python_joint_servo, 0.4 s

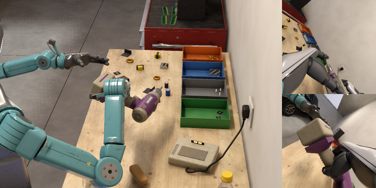R joints 52 34 -24 115 55 -79 8, 540 -144 176, 24 20 -95, 74 59 31, 19, tips 14 26 122, 19 61 124, 4 60 125. L joints 53 43 -46 110 69 -19 98, 549 50 263, 2 -99 14, -98 0 18, 96, tips 15 12 123, 21 -106 124, 4 -106 125. Torso joints 311. Camera -362 -1346 1117, 54 66 -52, 77 -64 -1
right.servo_j([0.915, 0.586, -0.428, 2.009, 0.957, -1.379, 0.135])
right.gripper.move(0.019)
right.move_thumb(0.014, 0.026, 0.122)
right.move_index(0.019, 0.061, 0.124)
right.move_middle(0.004, 0.060, 0.125)
left.servo_j([0.931, 0.748, -0.801, 1.923, 1.206, -0.340, 1.712])
left.gripper.move(0.096)
left.move_thumb(0.015, 0.012, 0.123)
left.move_index(0.021, -0.106, 0.124)
left.move_middle(0.004, -0.106, 0.125)
torso.move(0.311)

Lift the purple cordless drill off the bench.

right.servo_j([0.891, 0.558, -0.317, 1.981, 0.999, -1.407, 0.383])
right.gripper.move(0.004)
right.move_thumb(0.018, 0.055, 0.112)
right.move_index(0.020, 0.040, 0.115)
right.move_middle(0.004, 0.049, 0.119)
left.servo_j([0.928, 0.750, -0.799, 1.927, 1.204, -0.339, 1.714])
